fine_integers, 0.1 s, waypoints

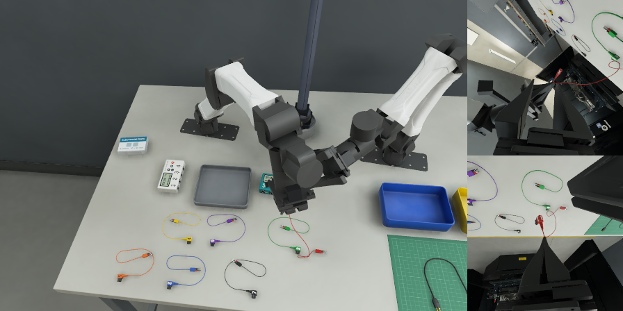R 403 19 168, 30 22 -93, -47 88 6, 0. L 320 36 157, 74 -67 -11, 49 64 -59, 40. Camera 848 53 919, -59 -21 -78, -25 97 -6
40348,1858,16804,-6557,26988,2087,0,31973,3579,15743,851,17890,-10162,4025

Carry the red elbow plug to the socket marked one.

39780,1380,16532,-6492,27314,1899,0,31168,1921,13543,1236,18026,-6679,4025
